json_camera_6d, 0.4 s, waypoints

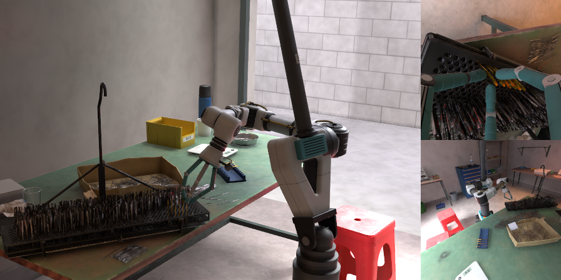R -78 207 1956, -49 87 1, -78 -43 -45, 16, tips 0 -14 199, 13 7 199, -12 7 199. Base. Camera 843, 1 -96 -27
{"arm": {"position": [-0.078, 0.207, 1.956], "rotation": [0.389, 0.227, -0.893, -0.783, -0.430, -0.450], "gripper": 0.016, "thumb": [0.000, -0.014, 0.199], "index": [0.013, 0.007, 0.199], "middle": [-0.012, 0.007, 0.199]}, "base": [0.000, 0.000, 0.000]}

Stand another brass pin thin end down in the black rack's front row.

{"arm": {"position": [-0.038, 0.165, 1.978], "rotation": [0.193, 0.180, -0.964, -0.855, -0.452, -0.255], "gripper": 0.014, "thumb": [0.000, -0.012, 0.199], "index": [0.011, 0.007, 0.199], "middle": [-0.010, 0.006, 0.199]}, "base": [0.000, 0.000, 0.000]}
